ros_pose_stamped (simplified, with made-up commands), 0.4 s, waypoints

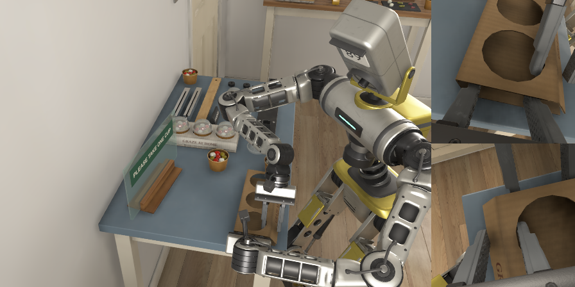R 358 69 29, 26 43 -87, 84 -55 -2, 33. L 427 75 17, -43 -68 -60, -84 54 0, 50. Base. Camera 807 725 909, -30 -74 -60, -93 37 2
right_pose: {position: {x: 0.3580, y: 0.0685, z: 0.0290}, orientation: {x: -0.850, y: -0.458, z: -0.224, w: 0.131}}
right_gripper: {position: 0.0330}
left_pose: {position: {x: 0.4269, y: 0.0751, z: 0.0167}, orientation: {x: 0.429, y: -0.784, z: 0.218, w: 0.393}}
left_gripper: {position: 0.0502}
base: {forward: 0.0000, left: 0.0000, turn_left: 0.000}

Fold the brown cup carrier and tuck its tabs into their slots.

right_pose: {position: {x: 0.3600, y: 0.0677, z: 0.0342}, orientation: {x: -0.850, y: -0.457, z: -0.230, w: 0.123}}
right_gripper: {position: 0.0316}
left_pose: {position: {x: 0.4257, y: 0.0766, z: 0.0059}, orientation: {x: 0.432, y: -0.788, z: 0.211, w: 0.384}}
base: {forward: 0.0001, left: -0.0001, turn_left: 0.000}
